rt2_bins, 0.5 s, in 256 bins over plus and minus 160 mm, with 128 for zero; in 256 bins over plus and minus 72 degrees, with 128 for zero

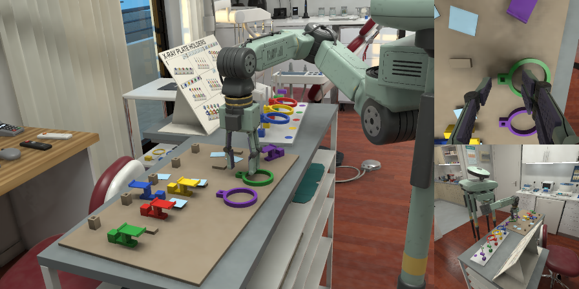R 503 204 46, 0 0 -100, -95 -31 0, 49. Base. Camera -137 894 468, 67 -64 -37, -71 -70 -7

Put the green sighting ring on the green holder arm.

0 128 128 116 128 128 128 150 128 128 128
